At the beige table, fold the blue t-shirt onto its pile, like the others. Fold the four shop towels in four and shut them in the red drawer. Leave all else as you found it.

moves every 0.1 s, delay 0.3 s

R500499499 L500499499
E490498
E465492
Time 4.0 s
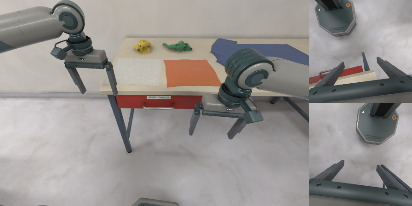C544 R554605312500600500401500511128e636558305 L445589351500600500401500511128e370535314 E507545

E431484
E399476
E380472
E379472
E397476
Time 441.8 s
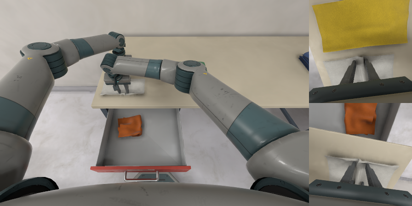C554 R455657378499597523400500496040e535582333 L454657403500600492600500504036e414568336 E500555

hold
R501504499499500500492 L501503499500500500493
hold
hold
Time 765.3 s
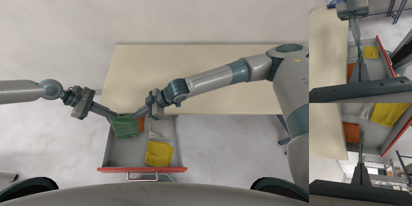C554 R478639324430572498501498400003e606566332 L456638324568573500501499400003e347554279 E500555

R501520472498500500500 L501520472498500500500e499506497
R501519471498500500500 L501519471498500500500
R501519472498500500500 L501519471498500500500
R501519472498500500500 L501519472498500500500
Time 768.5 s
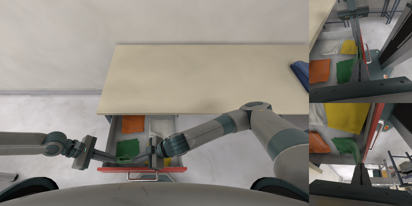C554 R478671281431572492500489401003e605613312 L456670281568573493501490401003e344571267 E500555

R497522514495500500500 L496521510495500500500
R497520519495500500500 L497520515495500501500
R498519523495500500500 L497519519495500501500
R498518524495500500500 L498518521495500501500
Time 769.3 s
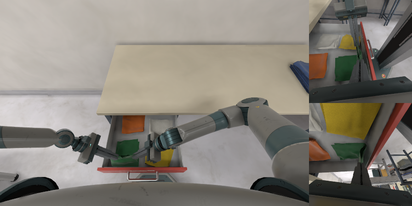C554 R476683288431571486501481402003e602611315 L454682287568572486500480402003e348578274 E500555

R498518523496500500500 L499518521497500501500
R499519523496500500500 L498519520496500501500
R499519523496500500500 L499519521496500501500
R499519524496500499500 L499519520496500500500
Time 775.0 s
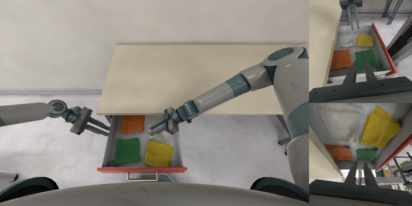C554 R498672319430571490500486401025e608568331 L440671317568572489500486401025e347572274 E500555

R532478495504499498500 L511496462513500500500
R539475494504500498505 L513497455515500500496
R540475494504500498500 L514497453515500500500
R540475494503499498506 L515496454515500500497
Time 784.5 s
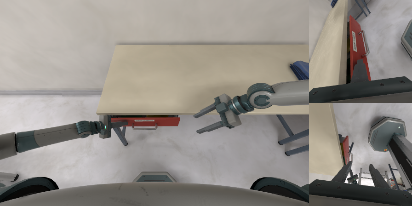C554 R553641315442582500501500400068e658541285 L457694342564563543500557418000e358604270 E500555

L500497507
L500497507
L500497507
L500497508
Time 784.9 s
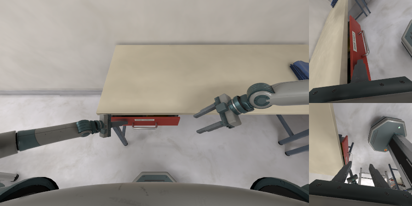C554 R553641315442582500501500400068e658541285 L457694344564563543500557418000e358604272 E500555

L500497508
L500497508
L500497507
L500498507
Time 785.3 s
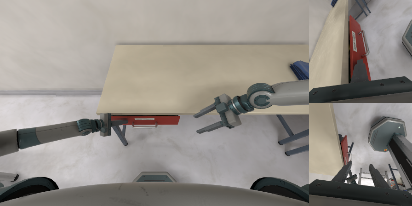C554 R553641315442582500501500400068e658541285 L457694345564563543500557418000e359603273 E500555

L500498507
L500498508
L500497508
L500497507
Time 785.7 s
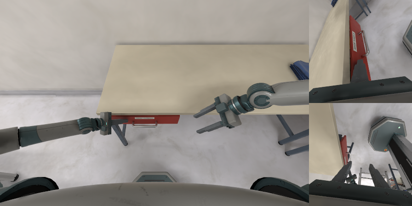C554 R553641315442582500501500400068e658541285 L457694347564563543500557418000e359603275 E500555

L500497507
L500497507
L500497507
L500497507
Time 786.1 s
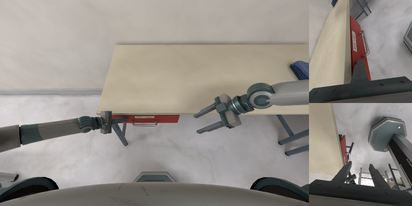C554 R553641315442582500501500400068e658541285 L457694349564563543500557418000e359602277 E500555

L500497508
L500497508
L500497508
L500497509
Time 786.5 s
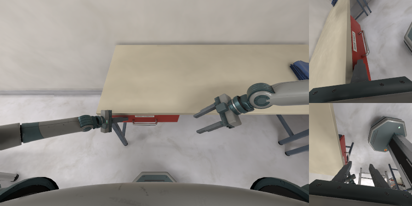C554 R553641315442582500501500400068e658541285 L457694351564563543500557418000e360601278 E500555

L500497510
hold
L500499500501500500500
hold
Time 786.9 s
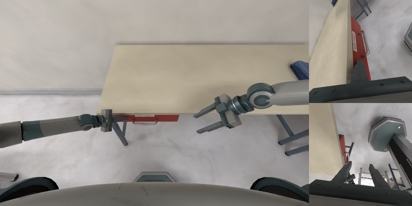C554 R553641316442582500501500400068e658541286 L457694352564563543500556417000e360601281 E500555

hold
hold
L501499500501499500500
hold
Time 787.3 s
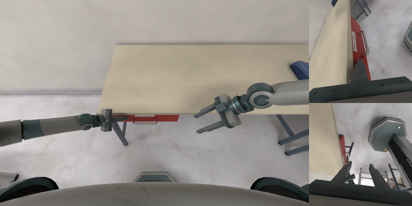C554 R553641316442582500501500400068e658541286 L457694352564564542499556417000e360600281 E500555

L500497498502499500500
L500496494
L498495486501500500510
L496493476501500500507
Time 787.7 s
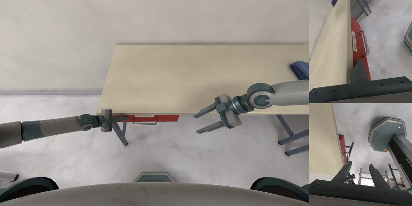C554 R553641315442582500501500400068e658541285 L457694351564564543499556417000e360601280 E500555

L495490468500500500507
L492485463499500500500
L489479462497499500511
L486473462494499500500
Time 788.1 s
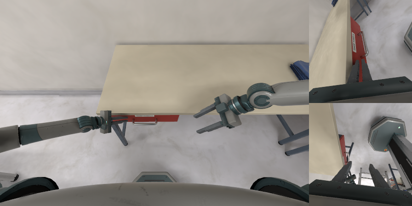C554 R553641315442582500501500400068e658541285 L456693348564563544500557418005e359602275 E500555

L484467464490499500511
L482462466487499501500
L482459469485499501511
L483457471484499502500
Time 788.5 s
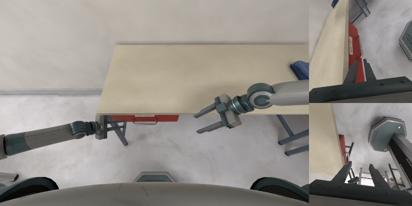C554 R553641315442582500501500400068e658541285 L454688338563564543500555417024e353600265 E500555

L484456473483499502506e484450501
L486456475483499502500
L487455477484499502506
L488455478484499502500
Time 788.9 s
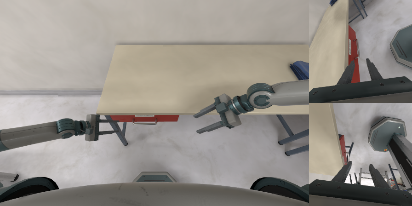C554 R553641315442582500501500400068e658541285 L448676328562571535501543410046e346586263 E500555

L488453479484500503506
L489452480484500504500
L490453482484500504504
L492456486485500503500
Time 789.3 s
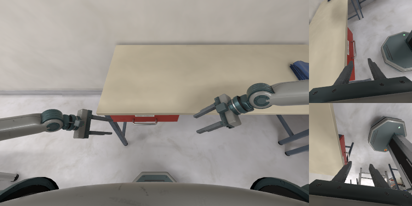C554 R553641315442582500501500400068e658541285 L443663321559577523502527404058e342573261 E500555

L493463489487500503500
L495470492490501502500
L497479494493501502500
hold
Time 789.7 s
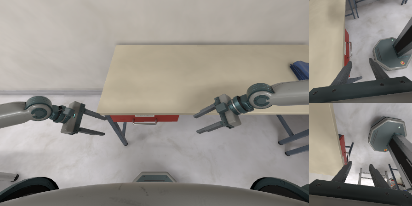C554 R553641315442582500501500400068e658541286 L440649316556582510502511401068e340565258 E500555

L500494498498500500503
hold
L500499499
hold
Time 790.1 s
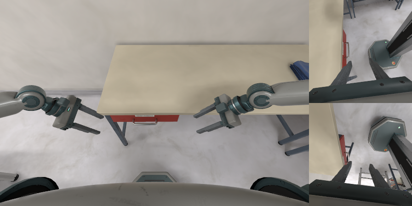C554 R553641315442582500501500400068e658541285 L439642314555584502501502400068e340563259 E500555

hold
hold
hold
hold
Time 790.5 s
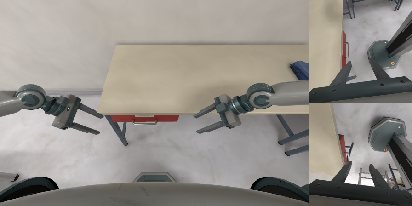C554 R553641315442582500501500400068e658541285 L439641314555584502501501400071e340563259 E500555

hold
hold
hold
hold
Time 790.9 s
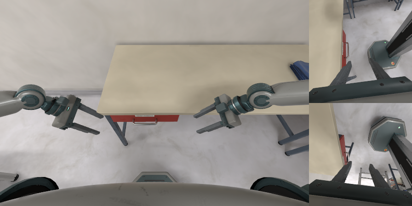C554 R553641315442582500501500400068e658541285 L439641314555584502501501400071e340563259 E500555

hold
hold
hold
hold
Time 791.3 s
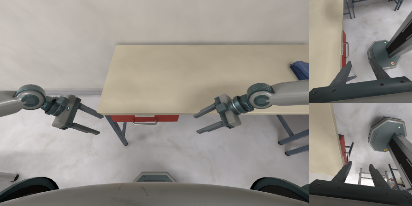C554 R553641315442582500501500400068e658541285 L439641314555584502501501400071e340563259 E500555

done
